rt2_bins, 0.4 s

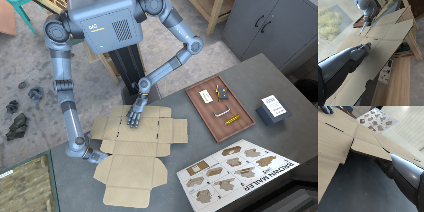R 622 -248 767, 20 22 -96, 61 73 29, 28, tips 58 103 74, 33 143 96, 6 152 102, -22 144 97. L 408 -22 779, 26 -10 -96, -72 64 -26, 29, tips 58 -103 74, 33 -143 96, 6 -154 100, -22 -144 97. Base. Camera 770 68 1690, -38 5 -92, 30 95 -7

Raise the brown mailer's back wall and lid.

0 128 128 128 128 128 128 184 128 128 128 128 126 130 128 128 128 128 128 128 128 128 110 127 128 128 208 128 128 128 128 128 128 128 128 128 128 128 128 128 128 128
